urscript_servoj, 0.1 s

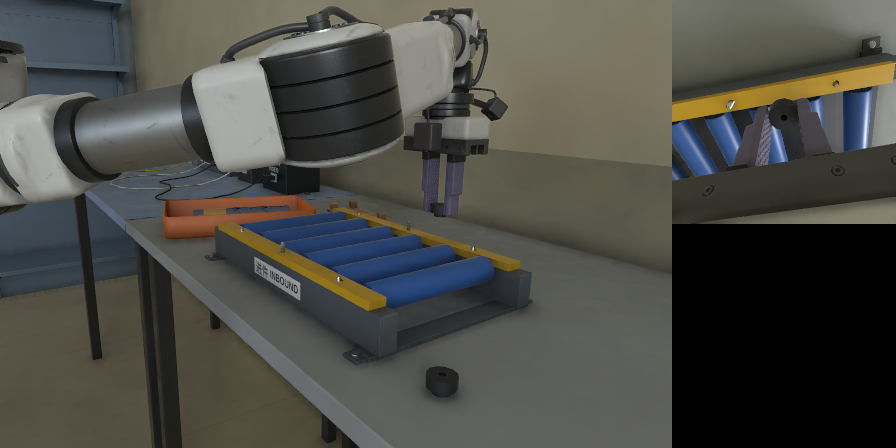R joints 47 99 -78 88 98 -103 -147, 787 -24 908, 0 -1 -100, 17 -99 1, 27. Torso joints 505. Base. Camera 342 -560 1043, 45 86 -24, 89 -46 2
servoj([0.8168, 1.7289, -1.3577, 1.5359, 1.7153, -1.7974, -2.5628])
rq_move(193)
set_torso([0.505])
set_base([0.000, 0.000, 0.0000])

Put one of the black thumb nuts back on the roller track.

servoj([0.7402, 1.7253, -1.3604, 1.5637, 1.7176, -1.7901, -2.5815])
rq_move(207)
